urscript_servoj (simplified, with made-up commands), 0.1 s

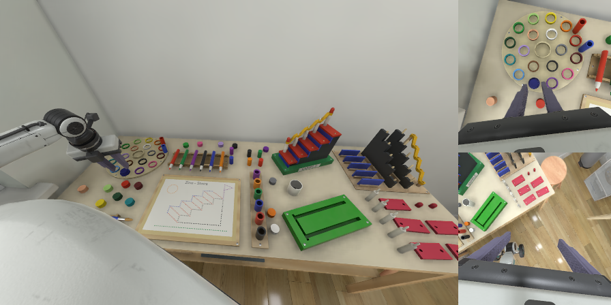R joints 14 110 20 112 -64 105 -137, 329 -419 1107, 16 -5 -99, -26 -97 0, 128. L joints 112 116 -115 109 68 -76 44, 291 624 813, 20 20 -96, 73 -68 1, 37. Torso joints 301. Base. Head 29 43. Camera 143 40 1275, 64 35 -68, 48 -88 0
right: servoj([0.2423, 1.9204, 0.3544, 1.9595, -1.1126, 1.8341, -2.3924])
right: rq_move(0)
left: servoj([1.9491, 2.0238, -2.0043, 1.9061, 1.1924, -1.3234, 0.7659])
left: rq_move(181)
set_torso([0.301])
set_base([0.000, 0.000, 0.0000])
set_head([0.4991, 0.7536])

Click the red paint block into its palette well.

right: servoj([0.2415, 1.9204, 0.3543, 1.9601, -1.1129, 1.8331, -2.3919])
left: servoj([1.9493, 2.0546, -1.9614, 1.9986, 1.2188, -1.4369, 0.8557])
set_base([0.000, 0.000, -0.0003])
set_head([0.4972, 0.7535])
